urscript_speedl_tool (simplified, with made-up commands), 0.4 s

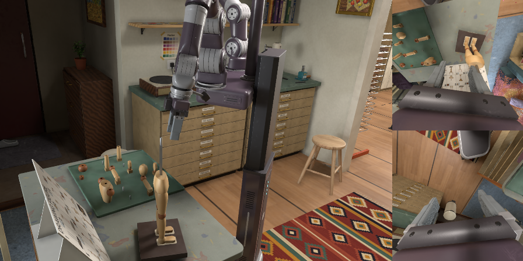R 26 440 1835, 0 100 0, -38 0 -92, 94. L -58 422 985, -16 99 -5, 22 -1 -97, 55. Base. Camera 799, 2 39 92, 100 -4 0

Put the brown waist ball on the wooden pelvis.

right: speedl(in_tool([0.000, -0.001, 0.000, 0.00, 0.00, 0.00]), a=5)
right: rq_move(0)
left: speedl(in_tool([-0.078, -0.205, 0.043, -0.17, 0.22, -0.30]), a=5)
left: rq_move(104)
set_base([0.000, 0.000, 0.000])
